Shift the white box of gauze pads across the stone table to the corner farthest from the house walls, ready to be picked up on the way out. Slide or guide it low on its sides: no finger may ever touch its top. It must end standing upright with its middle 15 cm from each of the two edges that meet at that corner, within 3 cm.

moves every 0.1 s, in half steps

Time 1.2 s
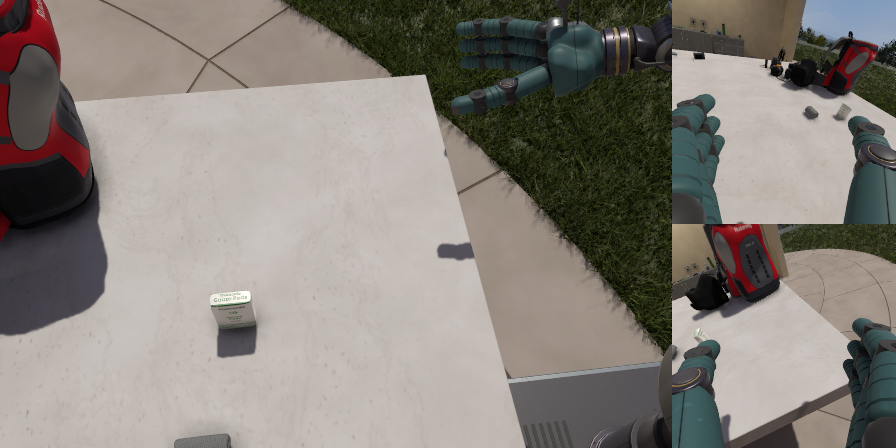C558 R567705460406532510520527594202t500381732i537616735m500616735r463616735e660567466 L558685199407517533530480593202t500620732i537383734m500383734r463383734e665564187

R503496499 L503496499
Ri500504499r500504499
Ri500517493r500517493
R502498501i500527487r500527487 L502498501
Ri500536478r500536478
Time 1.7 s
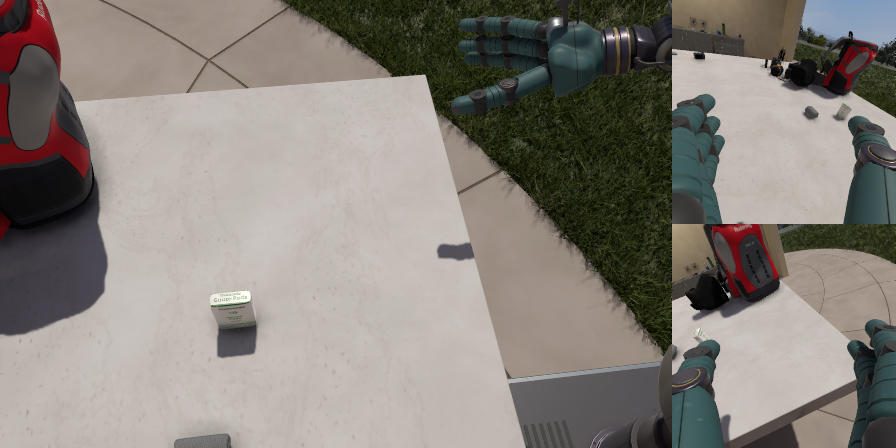C558 R567705460406532511520527594202t500381732i537638725m500616735r463638725e660567465 L558685199407517533530480593202t500620732i537383734m500383734r463383734e665563187

hold
Ri500518487r500518487
Ri500510492r500510492
Ri500506495r500506495
Rt500501500
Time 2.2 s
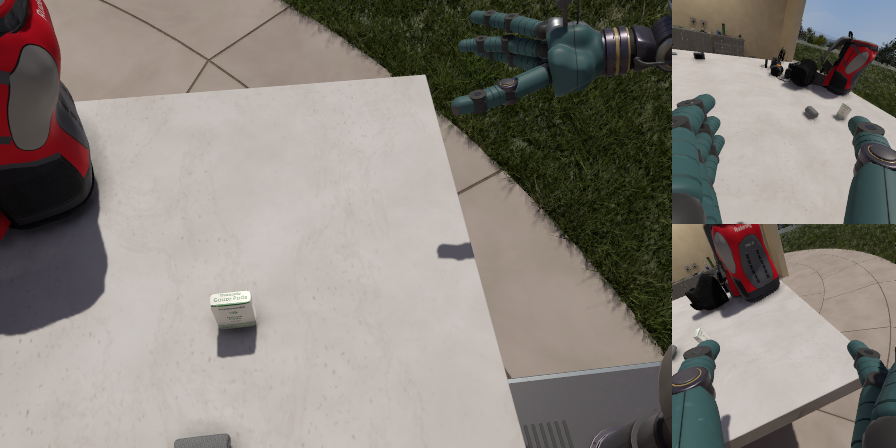C558 R567705460406532511520527594202t500380732i537663707m500616735r463663707e660567466 L558685199407517533530480593202t500620732i537383734m500383734r463383734e665564187

R493500489502498501500t500506500m500494500
R477506471503494499500t500511500m500489500
R456514448506488497500t500511500m500489500
R439518429509484496500t500510499m500489499
R430520417511482497500t500507500m500489500
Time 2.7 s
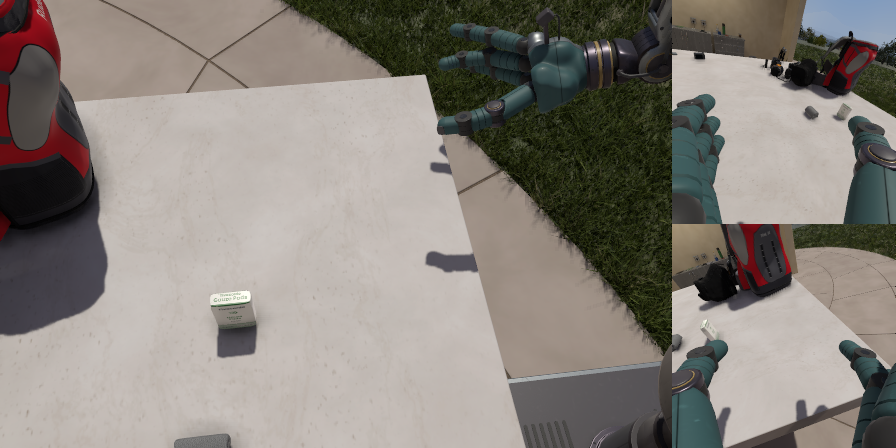C558 R557709449406533504511522597178t500395732i537664707m500601735r463664707e653571466 L558685199407517533530480593202t500620732i537383734m500383734r463383734e665563187

R429522414510482494500t500506500m500489500
R430524417510482494500t500506500m500488500e443522491
R430522417510482494500t500507500m500489500
R432522418510482494500t500508500m500489500
R430522417510480494500t500508499m500488500
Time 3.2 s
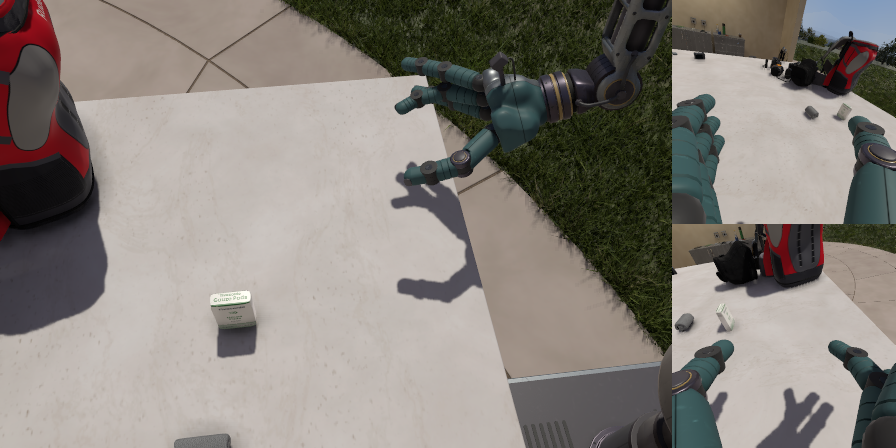C558 R538716427407536492496512599150t500405733i537664707m500583735r463664707e638577463 L558685199407517533530480593202t500620732i537383734m500383734r463383734e665563187

R430522417510480494500t500508499m500488500
R429522418510482494500t500508500m500488500e440518473
R429522418510482494500t500509500m500489500e441518471
R429522418510482494500t500510500m500495500e439518465
R429522418510482494500t500510500m500496500e439516461
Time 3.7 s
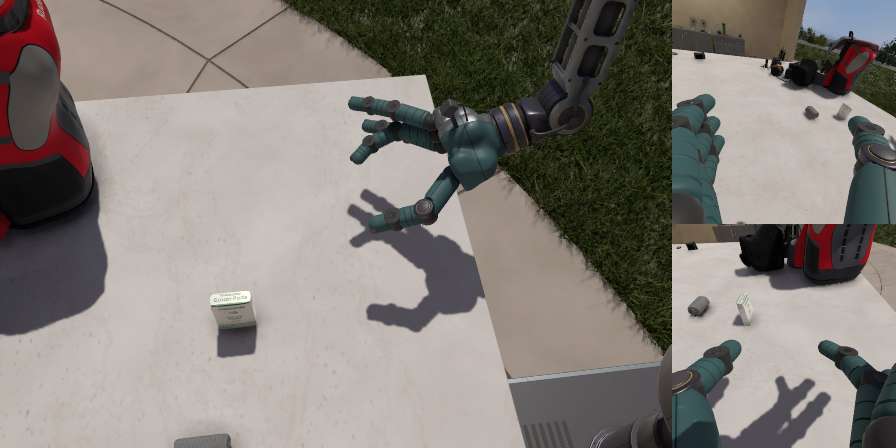C558 R519723405411540480479503598123t500417732i537664707m500568735r463664707e622583457 L558685199407517533530480593202t500620732i537383734m500383734r463383734e665563187

R426522419511482493500t500510500e440516457
R428524420513482494500t500510500e440516457
R427524422512482495500t500503500
R426526424510482494500t500503500i500497503m500490499r500497503
R423526424510482494500i500501500m500499500r500501500
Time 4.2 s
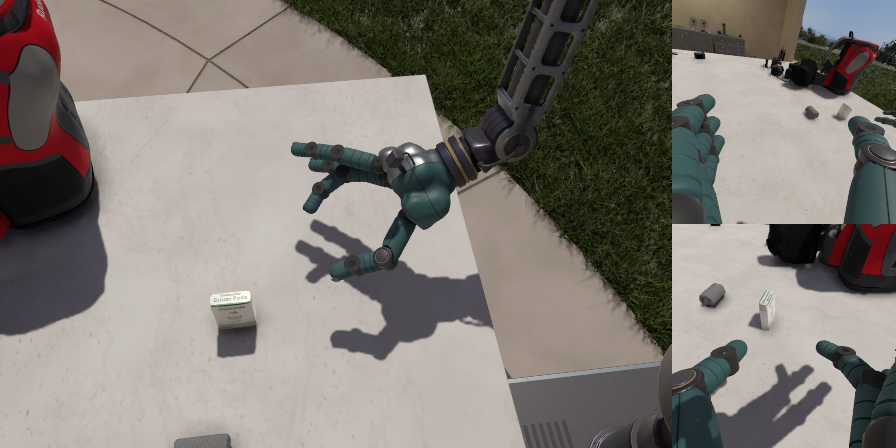C558 R500731384417546469463495593108t500426732i537663708m500562734r463663708e607589446 L558685199407517533530480593202t500620732i537383734m500383734r463383734e665563187

R429524430512484495500t500504500m500502500e447522452
R438524439512486495500t500505500e455524458
R450520458509490496500
R463516472506492497500
R477508487
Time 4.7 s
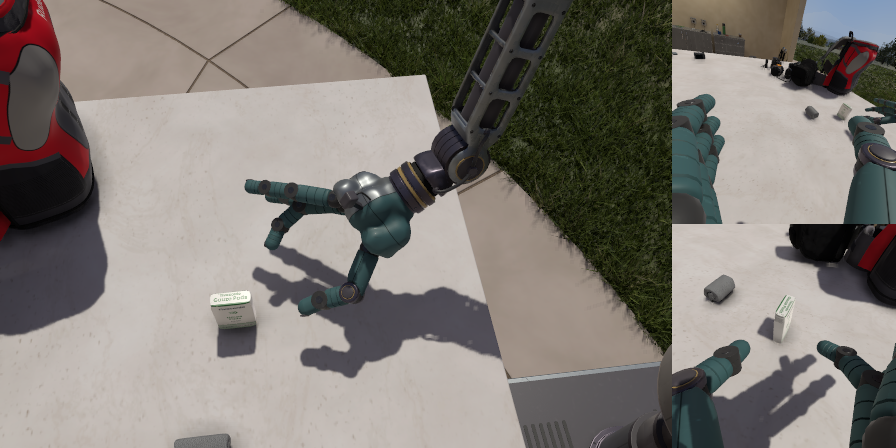C558 R486737371422551464453490588107t500431732i537664706m500566734r463664706e596595437 L558685199407517533530480593202t500620732i537383734m500383734r463383734e665563187

hold
hold
hold
R502496504500500500500
R497500501t500503500m500497500
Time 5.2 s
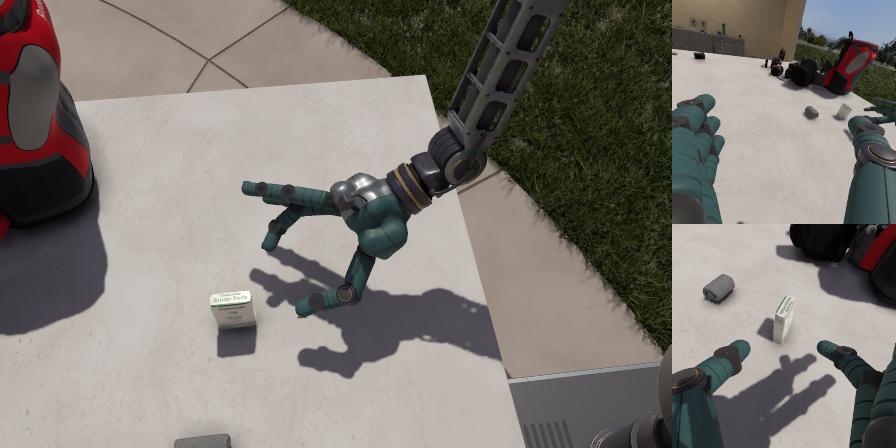C558 R485737371422551464453490588107t500431732i537664706m500566734r463664706e595595436 L558685199407517533530480593202t500620732i537383734m500383734r463383734e665563187

R487508495t500509500m500491500
R476518486500502500500t500512500m500488500
R463526479500504500500t500512500m500488500
R454534476500506500500t500512500m500488500e461544467
R448536475t500512500m500488500e461548464
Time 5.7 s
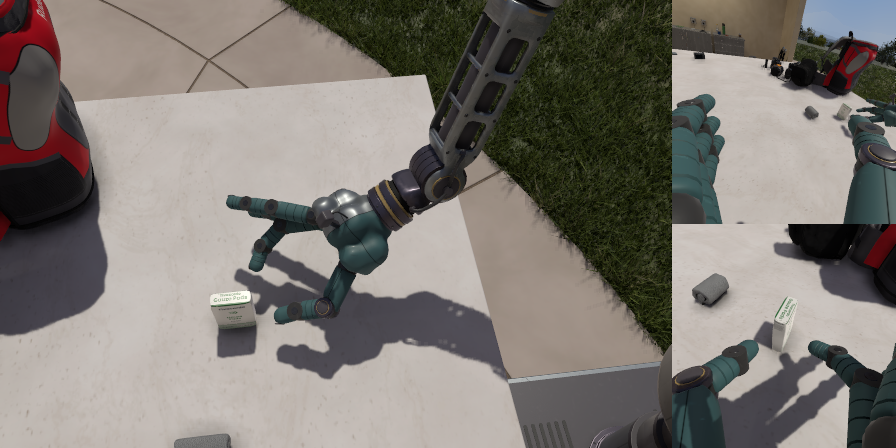C558 R476744366421551465455490589076t500446732i537664706m500550735r463664706e590602432 L558685199407517533530480593202t500620732i537383734m500383734r463383734e665563187

R449534476501506498500t500512500m500490500e463546460
R455530479t500506499i500498502m500491499r500498502
R461524480502506501500t500502500i500499500m500498500r500499500
R468520487t500504499m500496499
R473514487502504501500t500511498i500496503m500486497r500496503
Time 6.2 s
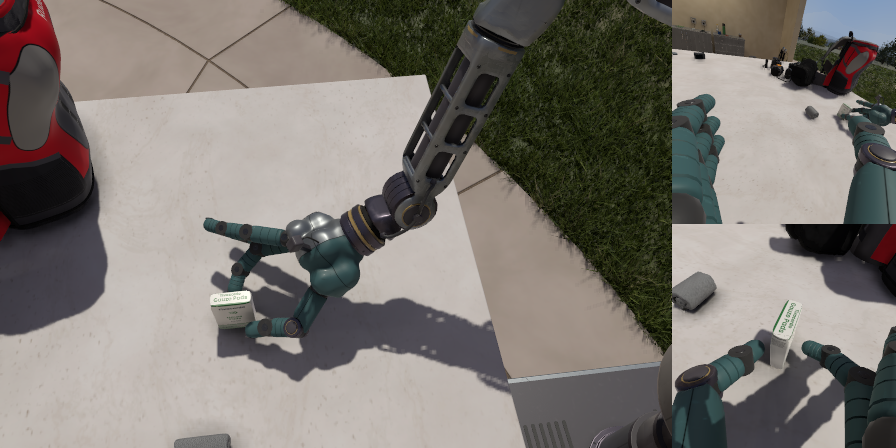C558 R465752361420551468457490590056t500455732i537658712m500540734r463658712e582611424 L558685199407517533530480593202t500620732i537383734m500383734r463383734e665563187

R480510495t500502500i500505496m500500501r500505496
R487506495i500507494m500504501r500507494
R496502500500502500500i500506494r500510491
Ri500505495r500505495
Ri500505495
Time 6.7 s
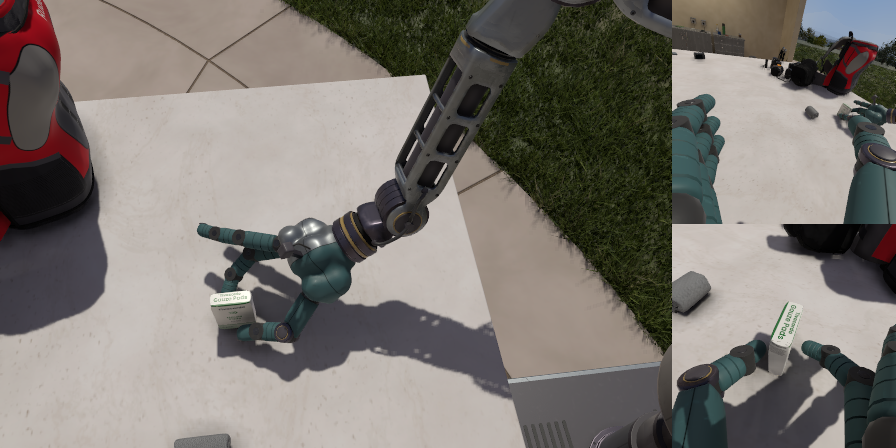C558 R462754360420552469458490590056t500457732i537658712m500541734r463661710e580614421 L558685198407517533530480593202t500620732i537383734m500383734r463383734e665563187

Ri500506494r500504496
Ri500506494
R502496501i500506494
R502494504i500506494
Rr500505495
hold
R503496502i500507494
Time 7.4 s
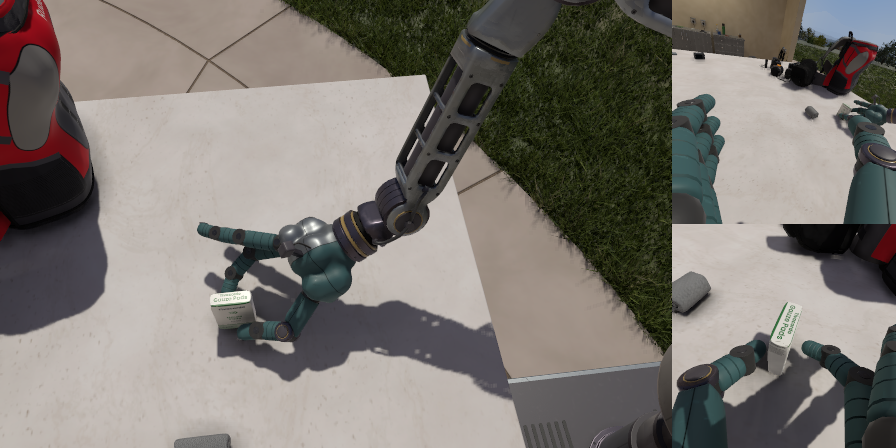C558 R462754360420552469458489590056t500457732i537657713m500541734r463661710e580613421 L558685199407517534530480593202t500620732i537383734m500383734r463383734e665563187

Ri500507494r500503497
hold
Rt500505500m500496500
Ri500501499
Rm500496500
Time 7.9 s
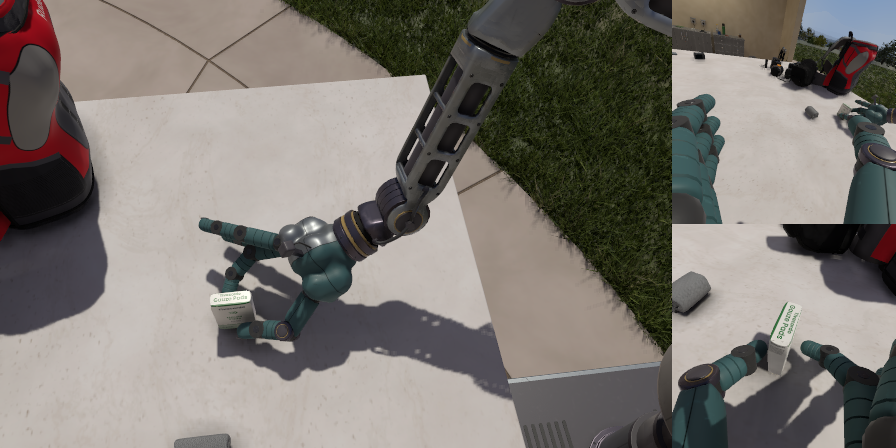C558 R462753361420552469458489590050t500460732i537664707m500538734r463659711e581613421 L558685199407517533530480593202t500620732i537383734m500383734r463383734e665563187

Rt500505500m500496500
Rt500504500m500496500
Rt500504500m500496500
Rt500504500m500496500
Rt500504500m500496500
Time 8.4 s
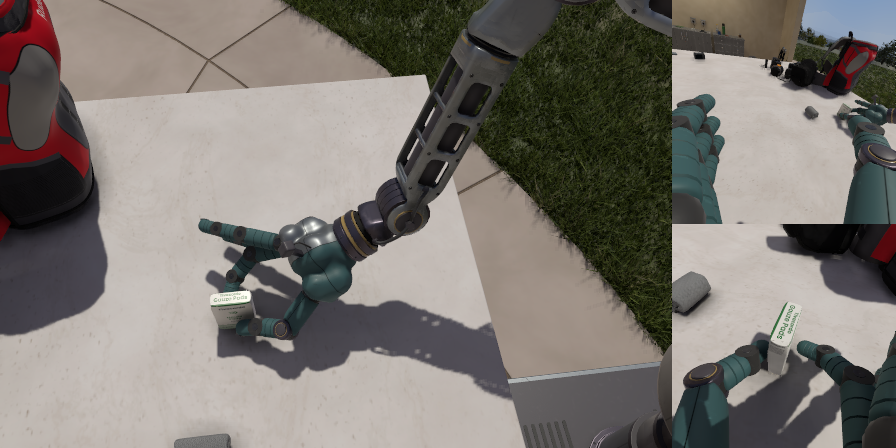C558 R462753361420552469458489590039t500465732i537662708m500533734r463659711e581613421 L558685199407517533530480593202t500620732i537383734m500383734r463383734e665563187

Rt500504500m500496500
Rt500504500m500496500
Rt500504500m500496500
Rt500504500m500496500
Rt500504500m500496500
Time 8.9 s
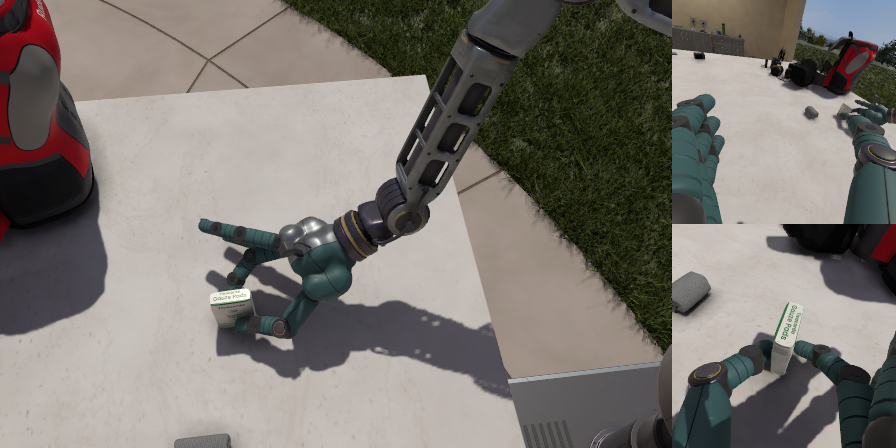C558 R462753361420552469458489590028t500471732i537662708m500527734r463659711e581613421 L558685199407517533530480593202t500620732i537383734m500383734r463383734e665563187

Rt500504500m500496500
Rt500501500i500501499m500497499r500504496
Rt500502499i500496503m500494498r500499501
Ri500491507r500494505
Rt500505499i500490508m500493498r500492506
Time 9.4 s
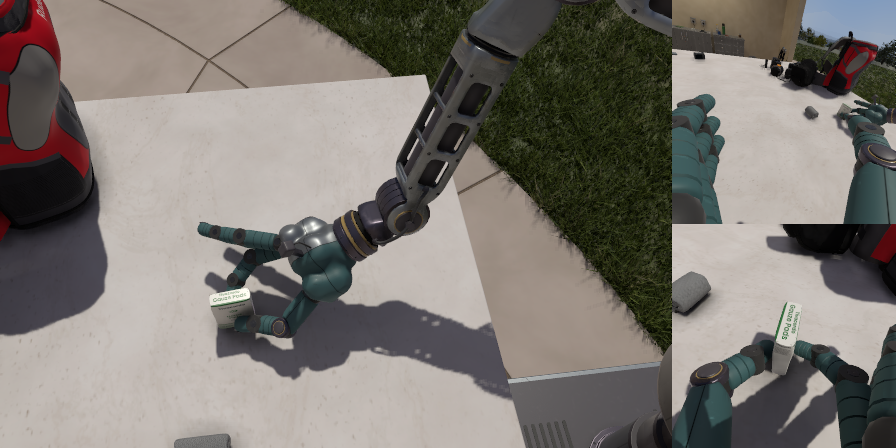C558 R462753361420552469458489590024t500472732i537654715m500525734r463657713e581613421 L558685199407517533530480593202t500620732i537383734m500383734r463383734e665563187

Ri500494504r500492506
Ri500499501r500493505
Ri500501499r500492505
R505496507i500503498r500493505
R511496518500502500500r500493504e506506515
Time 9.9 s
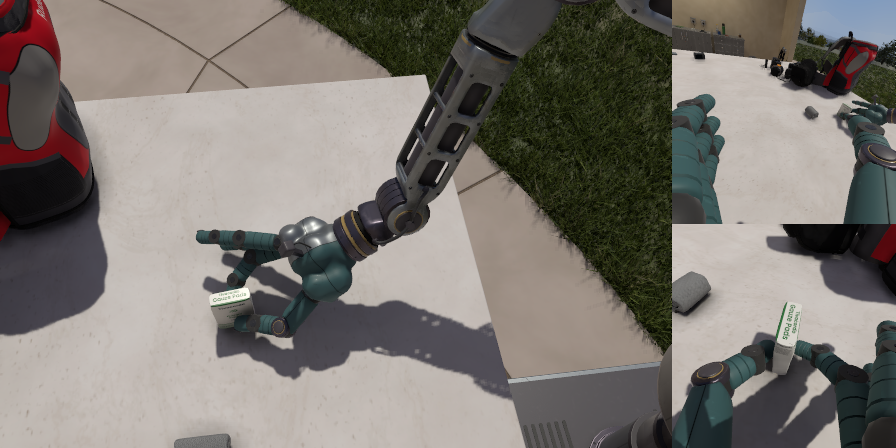C558 R463753361420552469458489590023t500474732i537646722m500525735r463644723e581613421 L558685199407517533530480593202t500620732i537383734m500383734r463383734e665563187

R520496534i500498501r500494503
R529496551500502500500i500499501r500496502
R539496568499504502500r500495503
R548498582i500498501r500494503e529496553
R551498589498504499500i500499500r500495502e535494559
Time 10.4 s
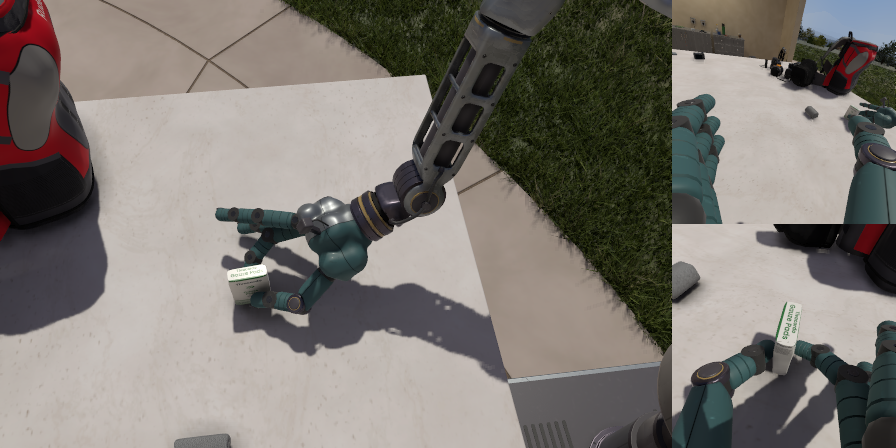C558 R470753374419552472461489592023t500474732i537645722m500525735r463635728e586611430 L558685199407517534530480593202t500620732i537383734m500383734r463383734e665563187

R551498593500506500500i500499500r500497501e539496561
R553498590500506500500i500496502
R553498592499506502500i500493504r500499500
R552498591
R552498594498504499500i500494503e543498554
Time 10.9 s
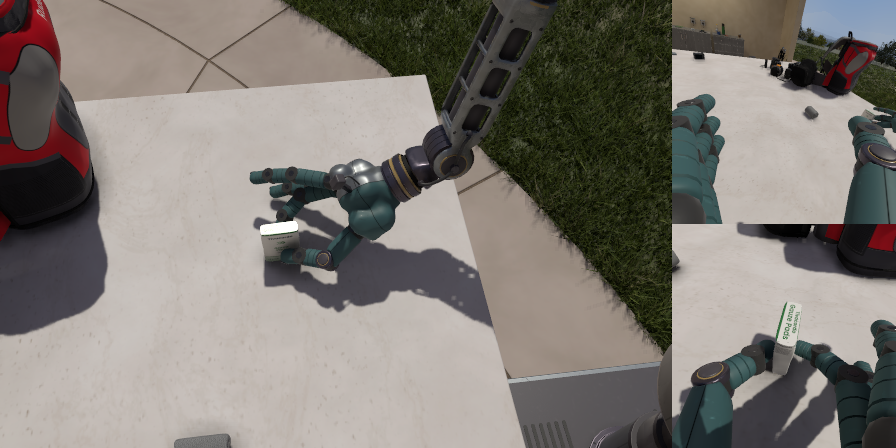C558 R483753397418552476466489593023t500474732i537638726m500525735r463631729e596607443 L558685199407517534530480593202t500620732i537383734m500383734r463383734e665563187

R551496593500506500500e544496552
R552496591500506500500i500495502
R553498590500506500500
R552498591
R553498590499504502500e548502545
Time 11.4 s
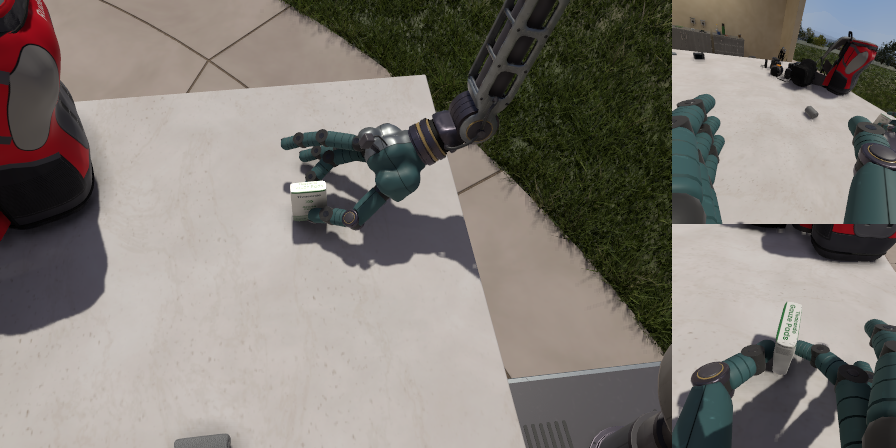C558 R496753421417552480470489595023t500474732i537631729m500525735r463631729e607605455 L558685199407517534530480593202t500620732i537383734m500383734r463383734e665563186

R552496591499506502500e549502544
R554498591499506502500e546500540
R553496590500506500500e543496534
R552498591500506500500e545500535
R551498589500506500500
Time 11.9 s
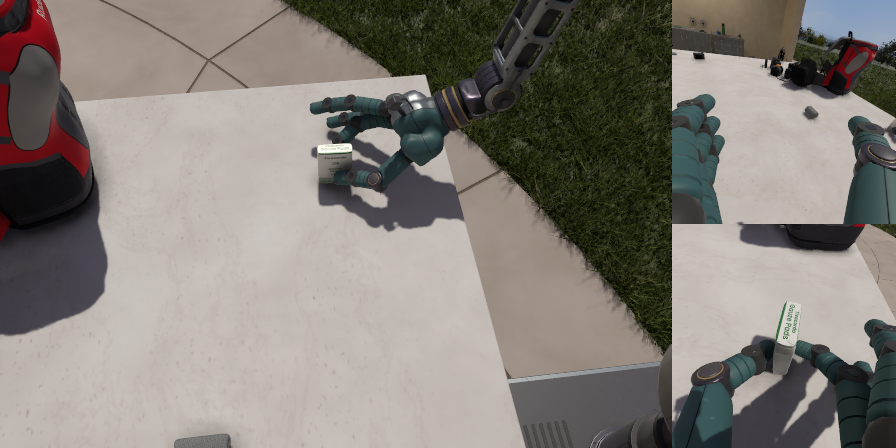C558 R509753444416552484475489596023t500474732i537631729m500525735r463631729e620603465 L558685199407517534530480593202t500620732i537383734m500383734r463383734e665563187

R553498590500506500500
R553496590500506500500
R552496591
R553496590499506502500
R551498584500506500500e539506524
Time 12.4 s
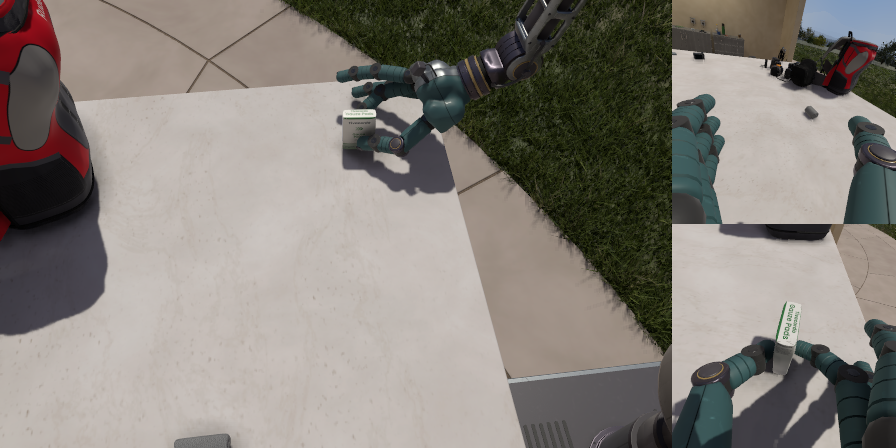C558 R522753467415552488480490597023t500474732i537631729m500525735r463631729e631602472 L558685199407517534530480593202t500620732i537383734m500383734r463383734e665563187

R544496573502506501500
R534496558502504501500
R524496539
R515496522
R507496508500502500500
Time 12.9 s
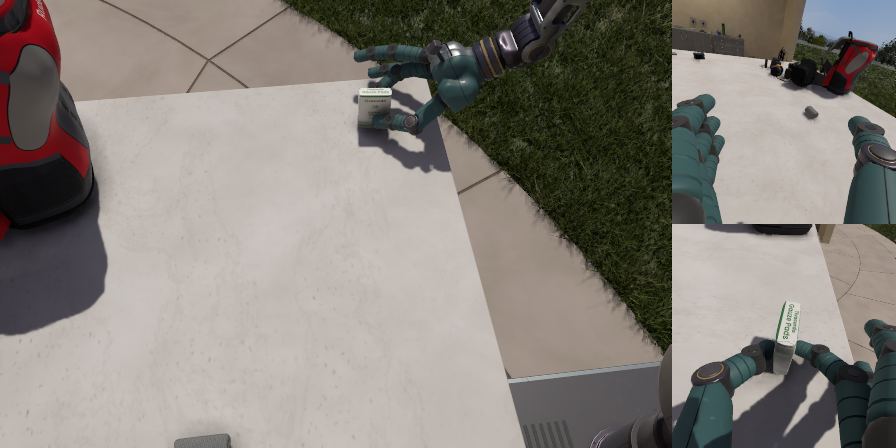C558 R530753481415552490482490598023t500474732i537631729m500525735r463631729e637603475 L558685199407517534530480593202t500620732i537383734m500383734r463383734e665563186

hold
hold
hold
hold
hold
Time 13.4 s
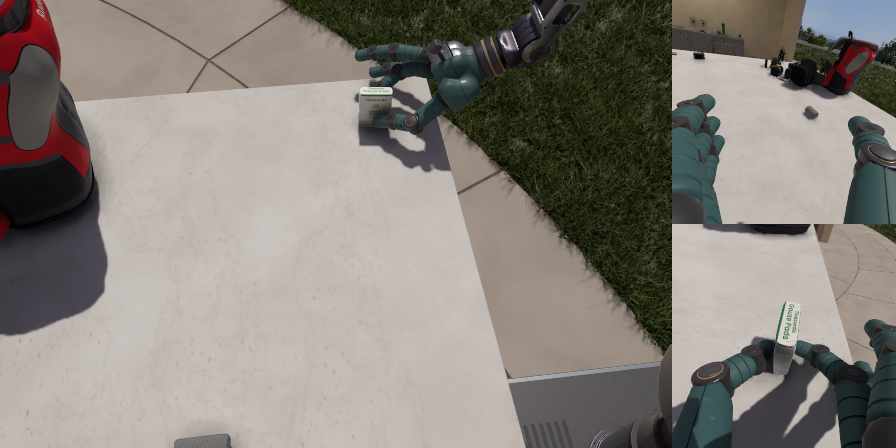C558 R530754482415552491483490598023t500474732i537631729m500525735r463631729e637603475 L558685199407517534530480593202t500620732i537383734m500383734r463383734e665563187

R501494494
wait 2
R501496498
hold
Rt500503499
Rt500501499m500497499
Rt500499500m500501500
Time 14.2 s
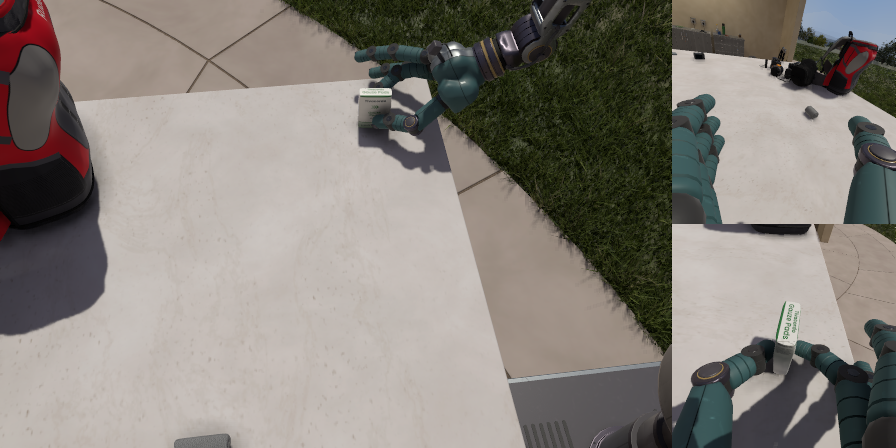C558 R530753481415552491483490598023t500473732i537631729m500525735r463631729e637602475 L558685199407517533530480593202t500620732i537383734m500383734r463383734e665563187

Rt500499500
Rt500498500m500502500
Rt500498500m500502500
Rt500496500m500504500
Rt500494500i500516491m500505500r500516491
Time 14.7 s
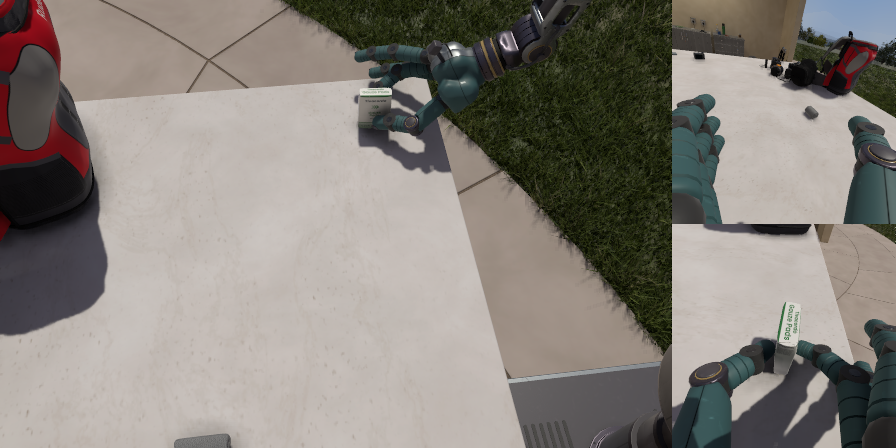C558 R530753481415552491483490598030t500471732i537631729m500528735r463631729e637602475 L558685199407517533530480593202t500620732i537383734m500383734r463383734e665563187

Ri500521487r500520488
Ri500521486m500502500r500520487
Ri500517487r500516489
R513490501t500494500i500512491m500505500r500512491
R530480501t500489500i500508494m500511500r500509493
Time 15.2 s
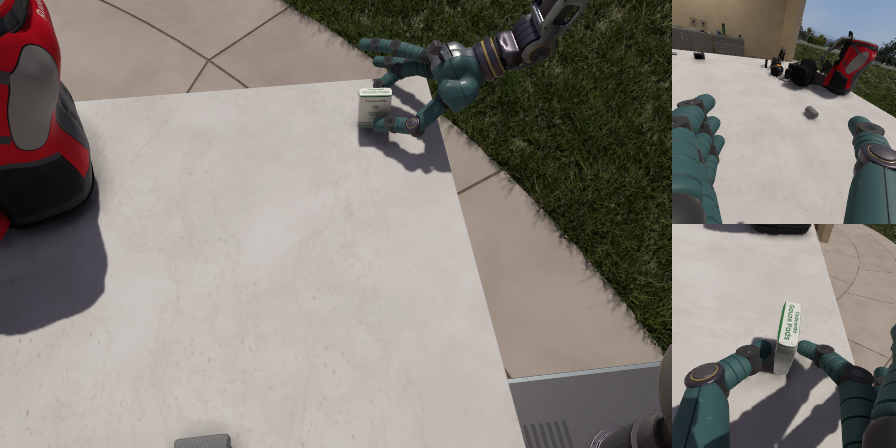C558 R530753481415552491483490598040t500465732i537660710m500533735r463659711e637602475 L558685199407517533530480593202t500620732i537383734m500383734r463383734e665563187

R552464502t500484500i500504497m500516500
R568450502t500485500m500514500r500503497
R579440506
R586432507
R580430509r500501499
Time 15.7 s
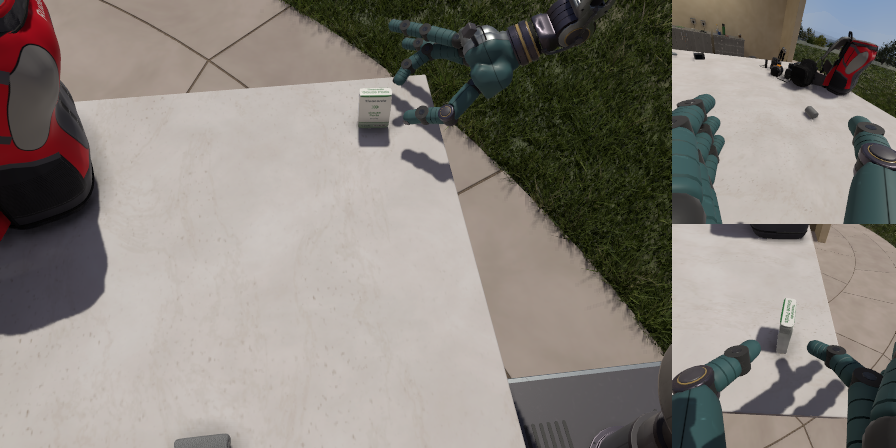C558 R547741482415552492484489598075t500447732i537664707m500550735r463663707e646588474 L558685199407517533530480593202t500620732i537383734m500383734r463383734e665563186

R571432508
R553444507
R537458507
R520476505
R510488503
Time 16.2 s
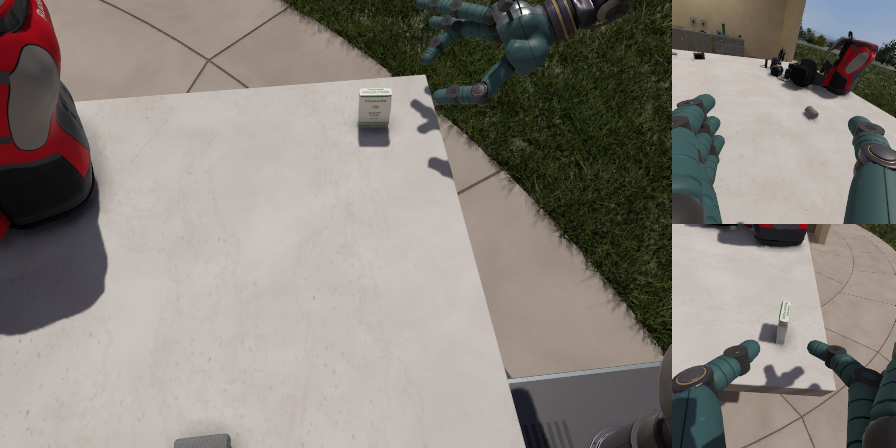C558 R559729484415552492484489598076t500447732i537664707m500550735r463664707e654576470 L558685199407517534530480593202t500620732i537383734m500383734r463383734e665564186

hold
hold
hold
hold
hold
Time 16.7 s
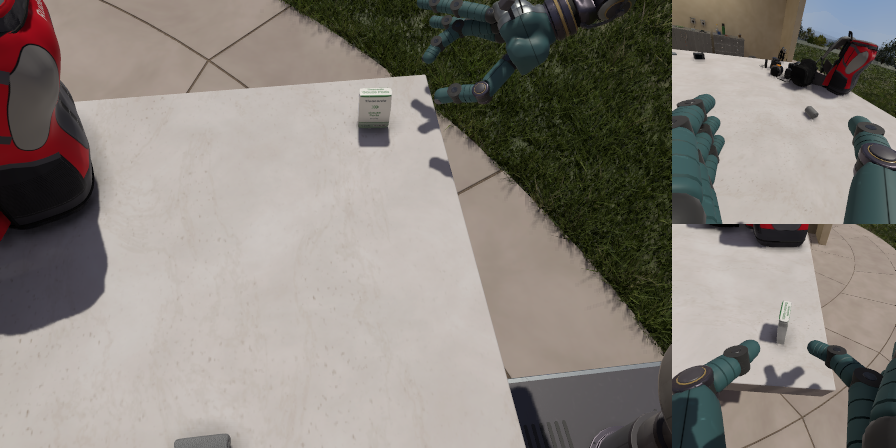C558 R560729484415552491483490598076t500447732i537664707m500550735r463664707e654576470 L558685199407517534530480593202t500620732i537383734m500383734r463383734e665563187

hold
hold
R503496499
hold
hold
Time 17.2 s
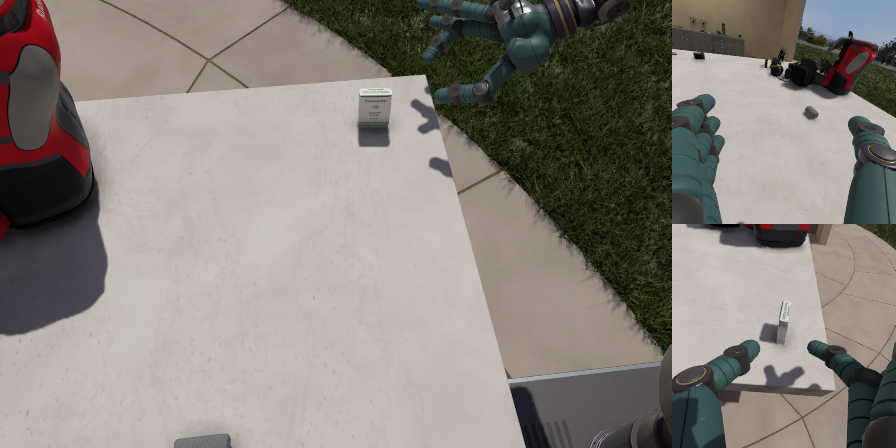C558 R560729484415552491483490598076t500447732i537664707m500550735r463664707e654576470 L558685199407517533530480593202t500620732i537383734m500383734r463383734e665563187

done
